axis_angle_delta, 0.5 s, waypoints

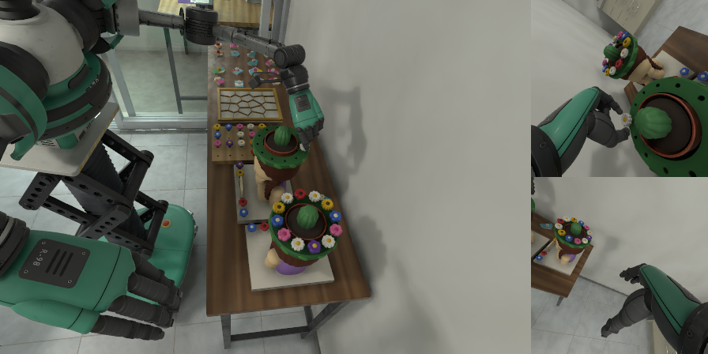R 368 -462 454, 0 0 -100, 100 0 0, 96, tips 15 -12 123, 21 106 124, 4 106 125, -13 107 122, -28 104 102. L 637 19 285, 32 7 -94, -23 97 0, 18, tips 15 -24 124, 16 -69 126, 6 -45 64, -10 -43 56, -22 -42 51. Base. Camera 510 -557 814, 4 63 -77, 99 6 10

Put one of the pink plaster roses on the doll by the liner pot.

right position: 0.0 0.0 0.0
left position: -3.5 9.8 1.6; rotation: -0.12 0.37 0.92 13.8; gripper: 2.2; thumb: 0.0 0.3 0.0; index: -0.1 -0.3 0.0; middle: 0.0 0.0 0.8; ring: 0.0 0.4 0.8; little: 0.1 0.3 0.8
base: 0.0 0.0 0.0
